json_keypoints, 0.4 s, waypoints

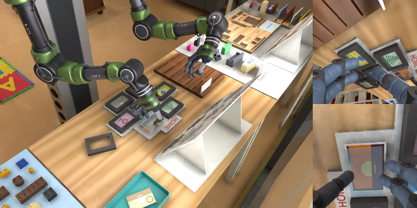R 501 -69 46, 3 9 -100, -100 2 -3, 41, tips 0 -24 146, 12 40 147, -12 27 149. L 508 198 132, -33 -37 -87, 74 -67 0, 19, tips 0 19 145, 12 -17 147, -12 -17 146. Base. Camera 924 -625 839, -41 57 -71, 79 61 4
{"right": {"points": [497.0, -80.2, 165.5, 531.6, -69.9, 47.0, 470.9, -68.8, 45.0], "thumb": [0.0, -24.4, 146.1], "index": [11.5, 39.5, 146.7], "middle": [-11.5, 27.3, 148.7]}, "left": {"points": [547.9, 242.9, 235.7, 522.1, 185.3, 131.8, 493.3, 211.6, 131.7], "thumb": [0.0, 18.9, 145.0], "index": [11.5, -17.2, 146.6], "middle": [-11.5, -17.2, 146.5]}, "base": [0.0, 0.0, 0.000]}

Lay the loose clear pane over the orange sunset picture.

{"right": {"points": [497.0, -79.5, 160.9, 521.4, -72.8, 41.3, 474.8, -71.9, 40.9], "thumb": [0.0, -10.6, 142.0], "index": [11.5, 39.3, 146.7], "middle": [-11.5, 2.2, 140.6]}, "left": {"points": [549.3, 243.1, 235.6, 522.5, 185.5, 132.0, 493.8, 211.8, 132.1], "thumb": [0.0, 19.2, 145.0], "index": [11.5, -16.7, 146.4], "middle": [-11.5, -16.6, 146.3]}, "base": [-0.3, -0.3, 0.000]}
